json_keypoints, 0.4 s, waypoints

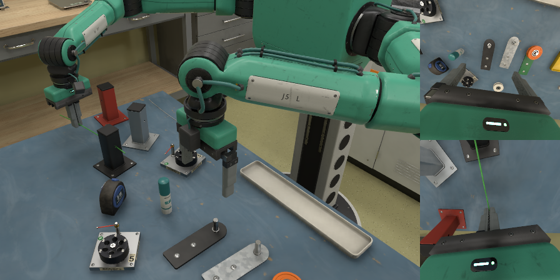R 701 -286 79, 0 1 -100, 98 19 0, 2. L 639 223 195, 0 0 -100, 0 100 0, 110. Camera 963 635 648, -51 -63 -59, -77 63 -1
{"right": {"points": [701.1, -287.6, 198.9, 690.7, -288.6, 78.9, 712.0, -284.4, 79.0]}, "left": {"points": [639.1, 223.4, 314.9, 638.9, 288.4, 194.9, 639.0, 158.4, 194.9]}}

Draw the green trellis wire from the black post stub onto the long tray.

{"right": {"points": [716.1, -361.4, 204.8, 707.0, -362.6, 84.7, 726.6, -358.7, 84.9]}, "left": {"points": [639.1, 223.4, 314.6, 639.0, 288.4, 194.6, 639.1, 158.4, 194.6]}}
